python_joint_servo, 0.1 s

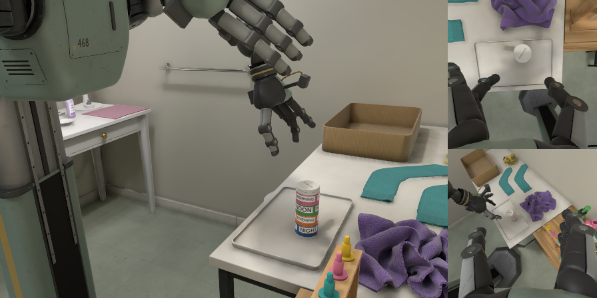R joints 88 75 -59 134 -64 8 -153, 499 -180 444, 50 56 -66, 68 -73 -10, 126, tips 0 -75 145, 23 74 147, 0 74 147, -23 74 147. L joints 115 26 -123 119 -53 -9 -114, 516 81 216, 31 -12 -94, -39 -92 -2, 79, tips 0 49 145, 23 -101 130, 0 -48 147, -23 -103 129. Torso joints 809. Camera 584 -709 473, -24 91 -33, 97 24 -4
right.servo_j([1.540, 1.303, -1.024, 2.340, -1.116, 0.134, -2.674])
right.gripper.move(0.126)
right.move_thumb(0.000, -0.075, 0.145)
right.move_index(0.023, 0.074, 0.147)
right.move_middle(0.000, 0.074, 0.147)
right.move_ring(-0.023, 0.074, 0.147)
left.servo_j([2.003, 0.450, -2.150, 2.084, -0.933, -0.163, -1.986])
left.gripper.move(0.079)
left.move_thumb(0.000, 0.049, 0.145)
left.move_index(0.023, -0.101, 0.130)
left.move_middle(0.000, -0.048, 0.147)
left.move_ring(-0.023, -0.103, 0.129)
torso.move(0.809)

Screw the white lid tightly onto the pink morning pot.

finish()
